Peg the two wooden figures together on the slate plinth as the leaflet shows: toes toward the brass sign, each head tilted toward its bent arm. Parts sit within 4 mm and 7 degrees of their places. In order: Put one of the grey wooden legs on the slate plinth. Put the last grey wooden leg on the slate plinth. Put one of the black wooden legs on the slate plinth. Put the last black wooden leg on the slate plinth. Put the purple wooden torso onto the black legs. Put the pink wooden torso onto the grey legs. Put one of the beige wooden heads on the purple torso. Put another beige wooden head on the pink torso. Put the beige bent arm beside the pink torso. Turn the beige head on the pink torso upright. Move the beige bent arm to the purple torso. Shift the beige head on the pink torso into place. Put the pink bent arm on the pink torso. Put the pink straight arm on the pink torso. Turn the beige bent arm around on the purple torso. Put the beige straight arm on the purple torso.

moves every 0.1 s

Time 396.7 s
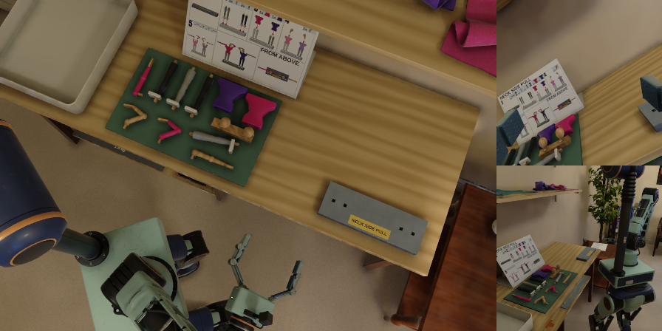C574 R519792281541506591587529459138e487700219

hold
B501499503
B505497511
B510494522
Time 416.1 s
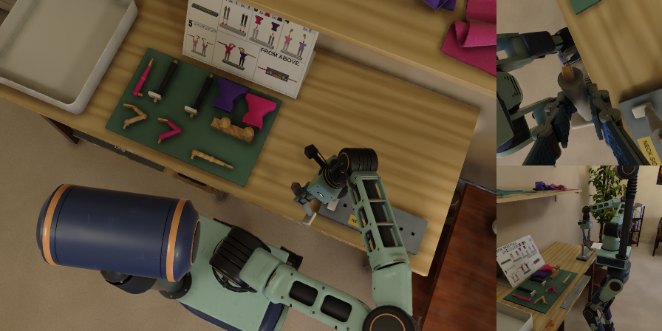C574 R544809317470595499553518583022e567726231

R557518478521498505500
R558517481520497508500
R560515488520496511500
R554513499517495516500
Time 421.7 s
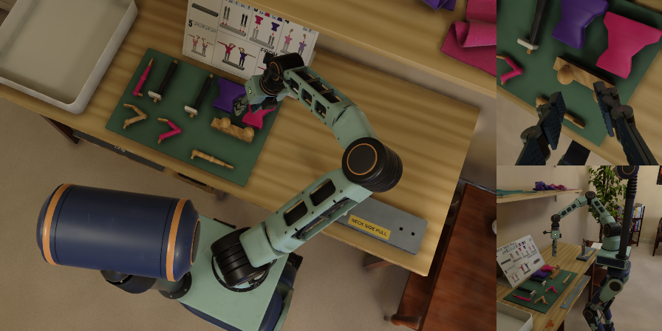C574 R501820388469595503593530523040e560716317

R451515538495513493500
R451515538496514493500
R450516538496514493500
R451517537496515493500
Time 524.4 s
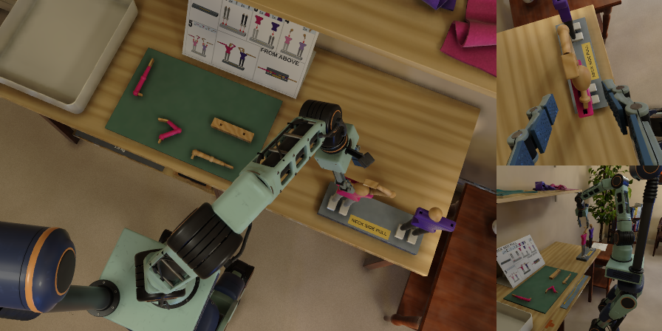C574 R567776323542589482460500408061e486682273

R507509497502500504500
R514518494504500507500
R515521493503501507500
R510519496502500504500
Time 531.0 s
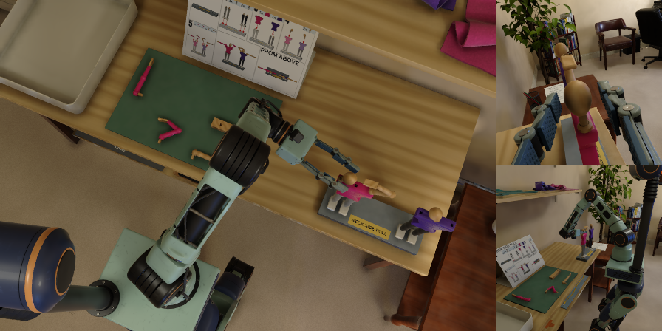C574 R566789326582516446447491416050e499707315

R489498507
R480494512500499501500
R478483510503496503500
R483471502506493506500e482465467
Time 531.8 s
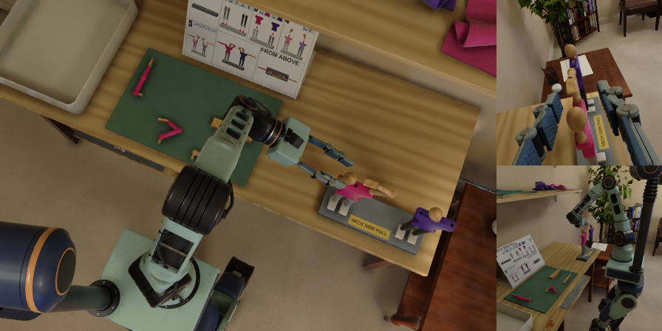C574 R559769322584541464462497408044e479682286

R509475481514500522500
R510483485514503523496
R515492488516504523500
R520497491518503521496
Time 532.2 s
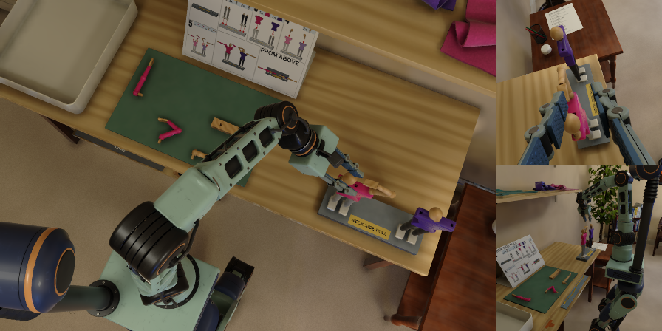C574 R564761315563574475459504409034e465677272

R524501493521502519500
R527505496523500517500
R530509498523499514500
R530511499522499513500
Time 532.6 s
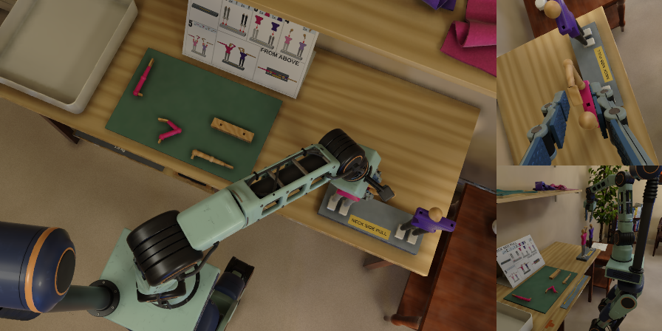C574 R575763313540591503454523414030e473678269

R525516500517500509500
R517520502509500505500
R507516504504499502500
R502507503
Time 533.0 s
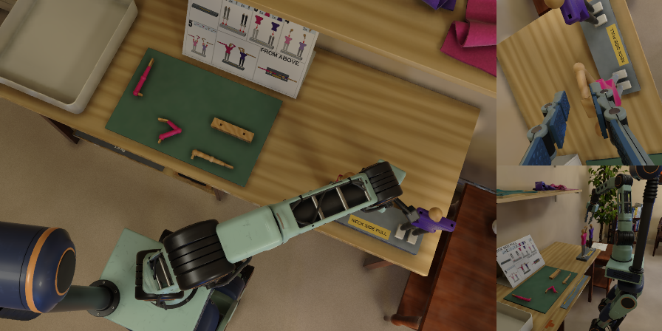C574 R583770313531593519452532418030e484681267

hold
hold
R502514501500501501500
R505527501500501502500
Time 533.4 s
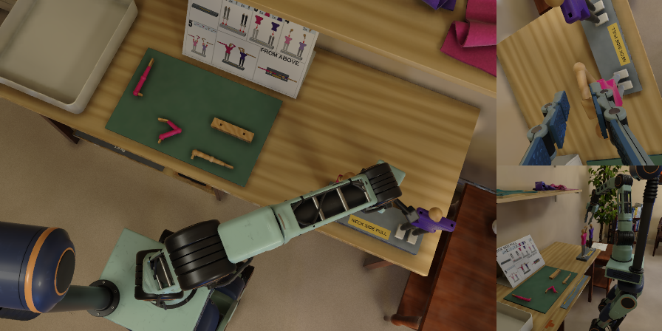C574 R584772313531593519452532418030e485682268

R507530503500501502500
R507524504
R504514503
hold
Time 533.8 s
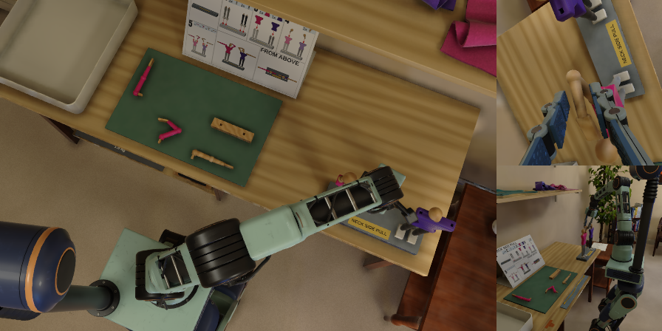C574 R586783315529594519451531419030e492685269

R500500500500500500500
R499499500500500500470
hold
hold
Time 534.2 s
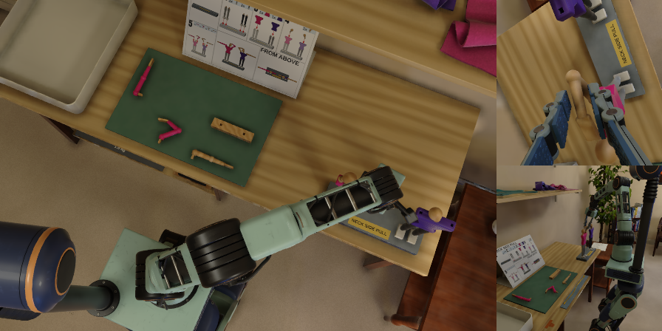C574 R586782315529594519451532419021e492684269

hold
hold
hold
hold
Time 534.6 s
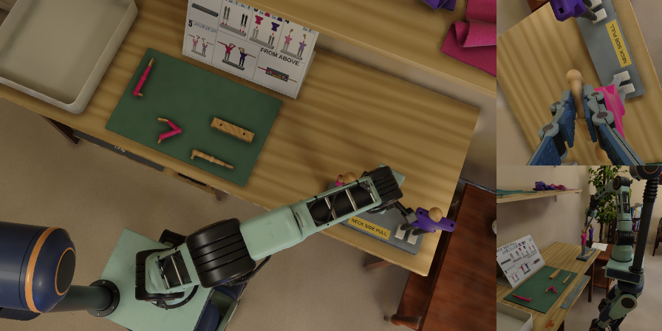C574 R586782315529594519451532419012e492684269

R498499500499500497500
R497499501498499494500
R497498501
R499498500
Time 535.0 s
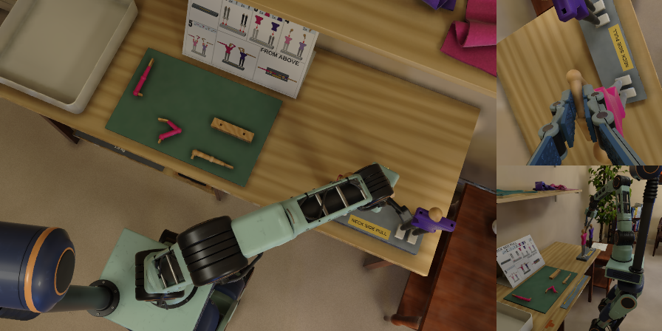C574 R585782315534592517453533418012e489683269

R500496500
R500494500
R500492500
R500492500
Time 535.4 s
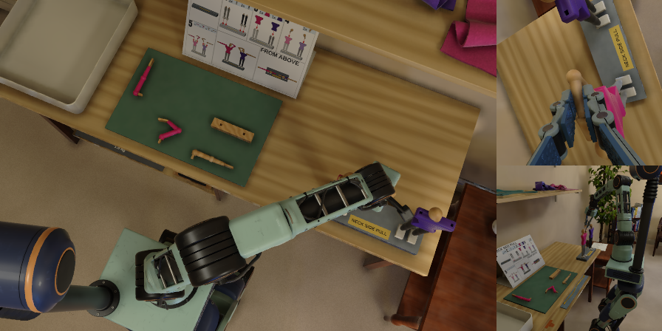C574 R585780315534592517453533418012e488683269

R501491500
R502491499
R502494499
hold
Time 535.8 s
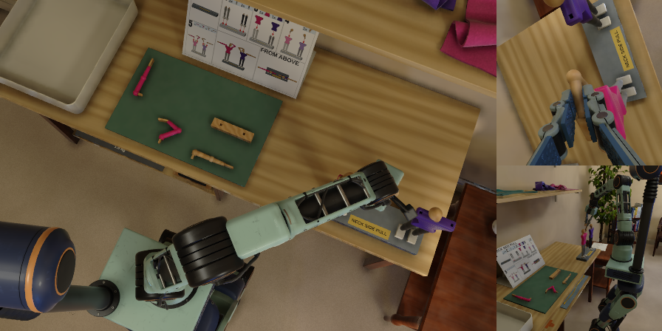C574 R586776315534592517453533418012e487682269

hold
hold
R506489500503499500500
R516479500506499501500
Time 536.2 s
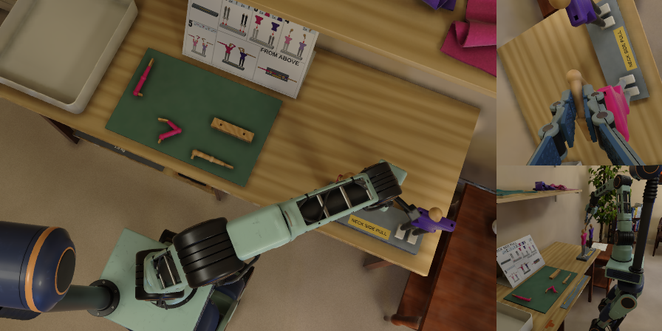C574 R588773315534592520454535418012e487682268

R535479499513498503500
R552487498519497504500
R563492493517497502500
R565495489510498498500
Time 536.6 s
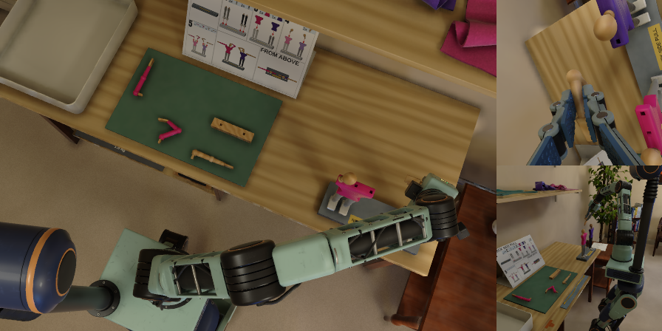C574 R610767313528587541455549426012e504691262

R564499484502500495500
R561502478496501495500
R552504468488503497500
R540505461483504499500
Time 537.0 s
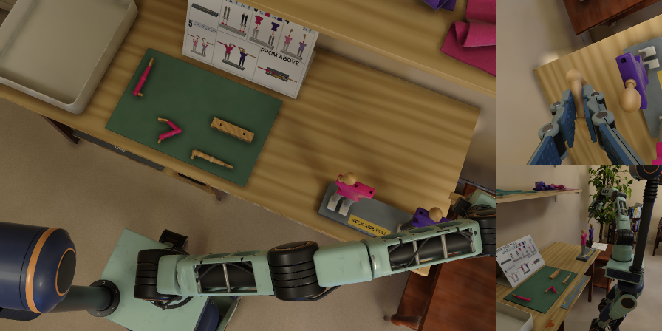C574 R634768301532590531455543422012e524709264

R523510469485503500500
R510516480490502500500
R504511490
R501503497498501500500
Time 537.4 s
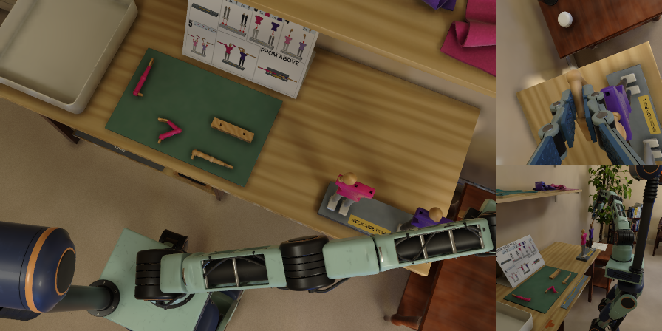C574 R639772293532593519453533418012e530718267

hold
hold
R497504500499500500500
R494507500
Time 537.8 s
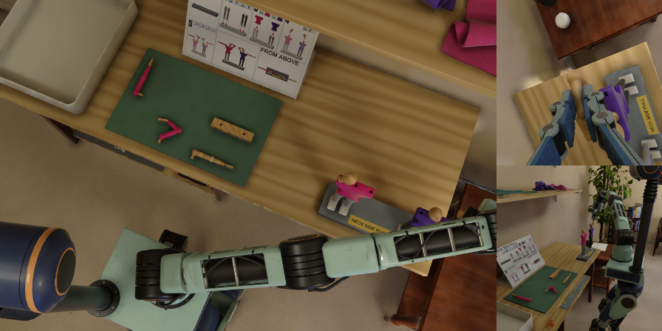C574 R638774293532593518453532418012e530717268

R493508500499500499500
R493508499
R496508499
R499507500
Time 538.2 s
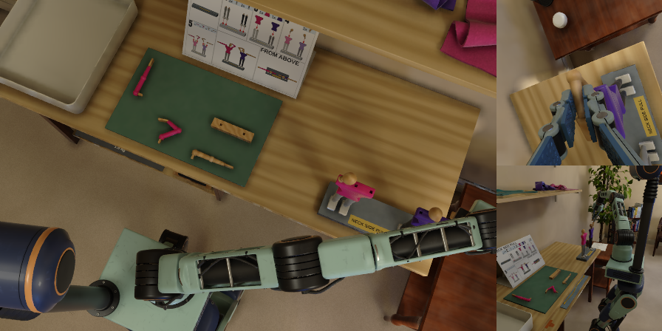C574 R636777293533593517453532418012e526712267

R500507501
R499506500
R499505500
R500505500
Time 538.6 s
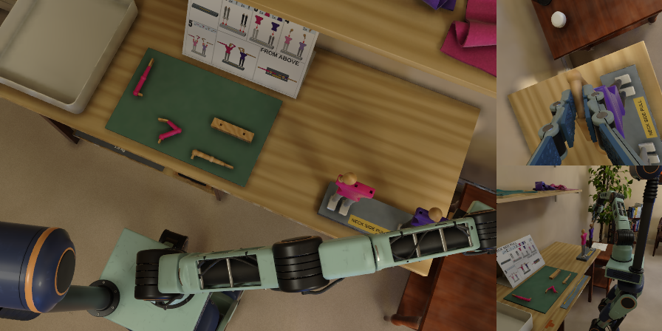C574 R636779293533593517453532418012e526712266

hold
hold
hold
R500504500
R500507500500500500518
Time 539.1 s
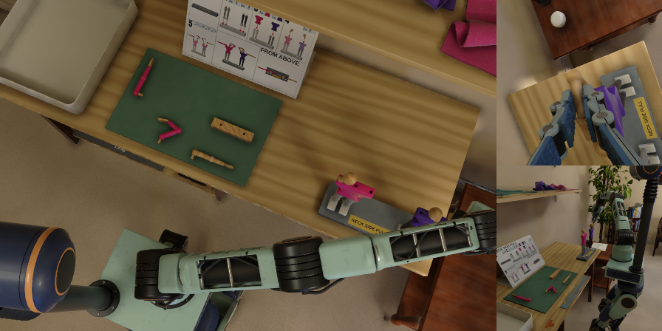C574 R636781293533593517453532418012e527713266

R500506500
hold
hold
hold
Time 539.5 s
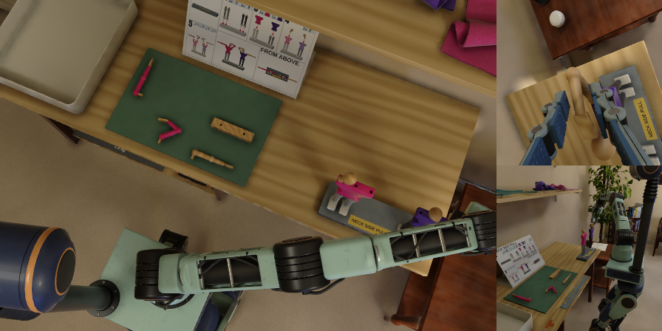C574 R636782293533593517453532418030e527713266

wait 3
R499498499
R495487498
R491477496501501500500
R487475493505505498500
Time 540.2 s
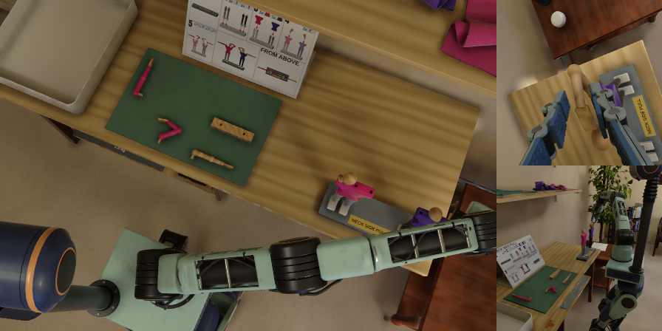C574 R634777292533593517453532418030e524709266

R485481491510510496500
R483489490516515494500
R483496491520518493500
R484501491521520492500
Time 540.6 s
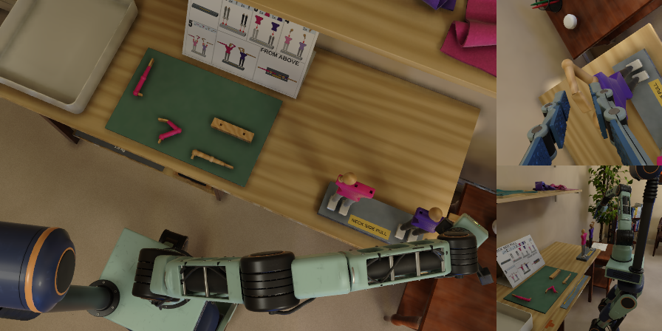C574 R627772289546584529442553439030e510695257

R484502492520520492500
R484502495520520493500
R485501498520521494504
R486501502519522495500
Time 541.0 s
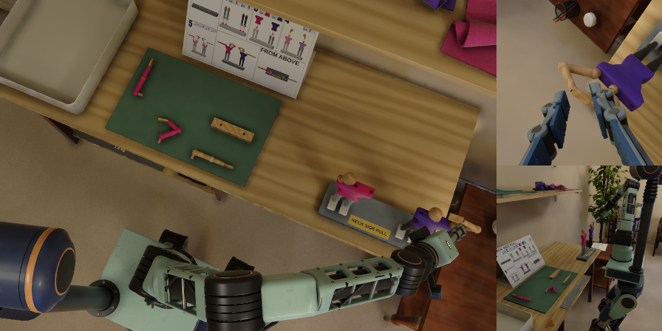C574 R620773287566567535436574479032e496688249

R486500506518523496505
R486498509518523497500
R486496513517523498503
R487494518517524499500
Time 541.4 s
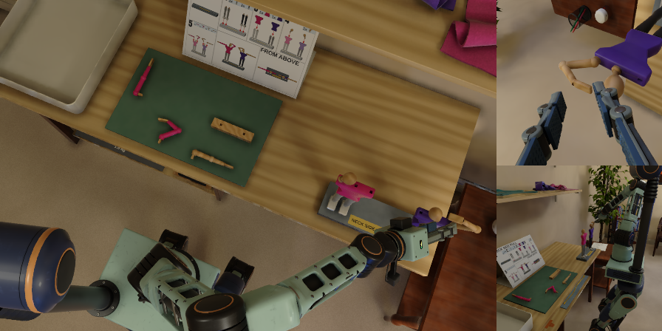C574 R614772291580554525441577522040e492688239

R488493523517524500503
R487494524517524502500
R484495524516525503503
R480496522515525505500e503497523
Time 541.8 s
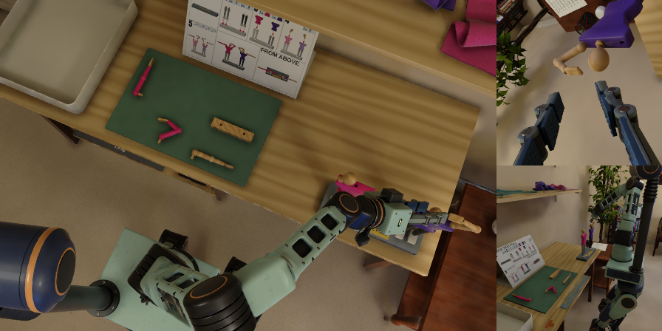C574 R608769301585551507455565561046e492686248

R477497522515524506503e505499519
R474499521515524507500e505500518
R471500521515524508500e506501516
R467501520515524510503e506502514
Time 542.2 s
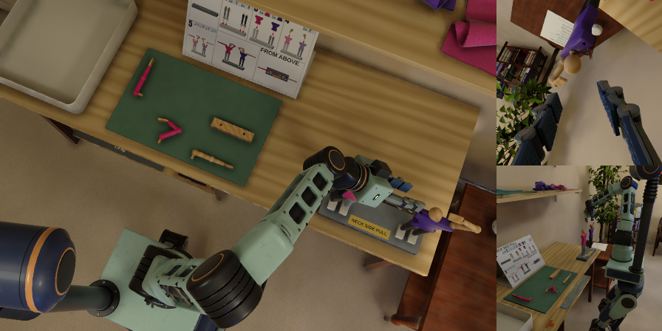C574 R596768310579560489478544587050e494686256

R465502519515523511500e506502512
R463503518515522512500
R463504517514522513500
R461504518515522514500
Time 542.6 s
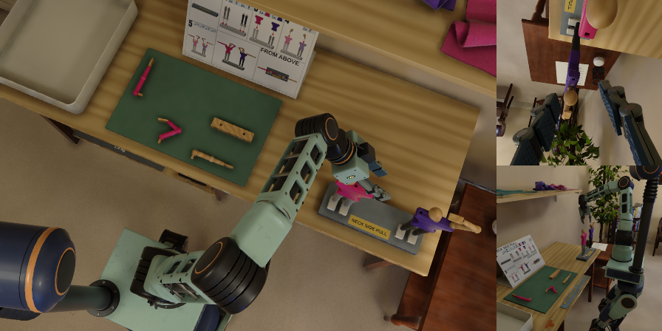C574 R580769318562576481505521598053e496686261

R461505518515522514500
R463505516514522512500
R467507515513520511500
R481513509510513508500
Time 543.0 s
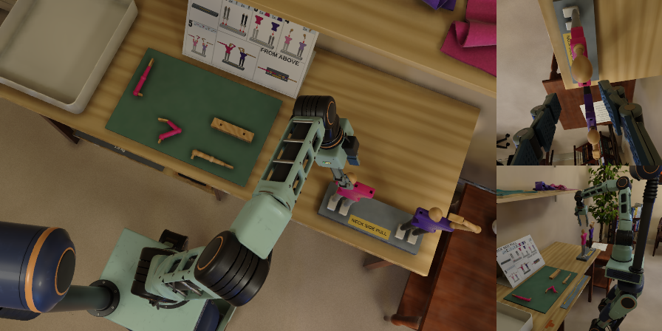C574 R563772325540590482534503594053e496686263

R495517503505507505500
R501512500502503502500
R502504501
hold
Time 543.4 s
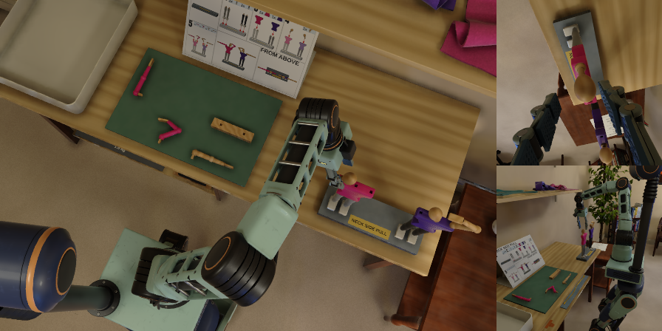C574 R562777326535592484540500591053e499688263

hold
R501500500
hold
R503504500
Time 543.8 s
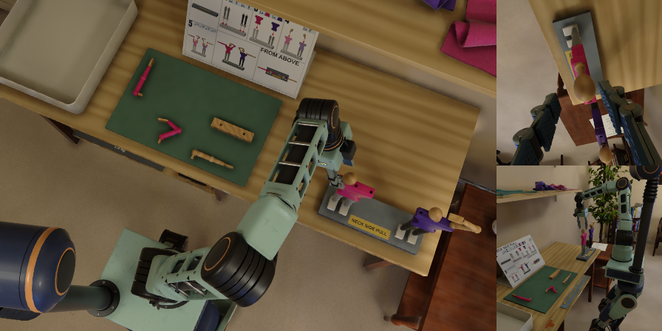C574 R562777326536592484540500592053e499688262

R509511500500501500500
R513516499e516510500
R512519498
R509518498
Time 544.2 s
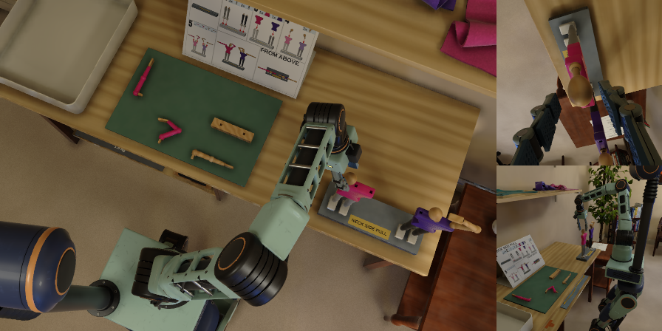C574 R567783326535592484541500591053e504691263

R506516498500500499500
R504512498
R502505499
hold
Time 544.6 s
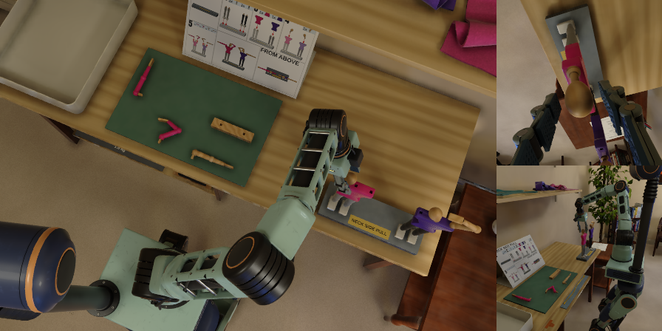C574 R569788325536592484541500591053e507693263

R500500500500500500460
R500500500500500500460
R500500500500500500460
R500500500500500500460
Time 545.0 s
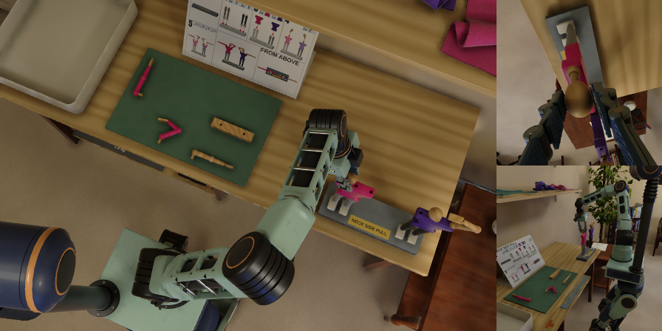C574 R569788325536592484541500591032e507693263

R500500500500500500468
hold
hold
R499499500499499498500
